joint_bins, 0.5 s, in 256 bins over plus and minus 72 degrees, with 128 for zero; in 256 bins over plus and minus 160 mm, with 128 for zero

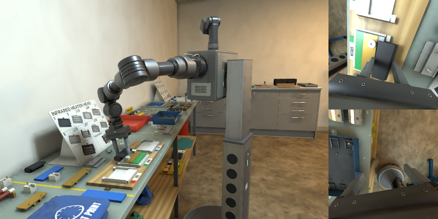R joints 113 65 -128 119 -71 1 9, 411 -443 148, 0 0 -100, -75 -66 0, 110. L joints 104 86 -131 107 -73 0 40, 272 570 61, -18 -6 -98, 92 34 -19, 48. Torso joints 829. Base. Camera -497 1322 461, 56 -81 -18, -83 -56 -2

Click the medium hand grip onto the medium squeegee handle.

128 128 128 128 128 128 128 255 126 128 127 128 131 128 128 90 128 128 128 128
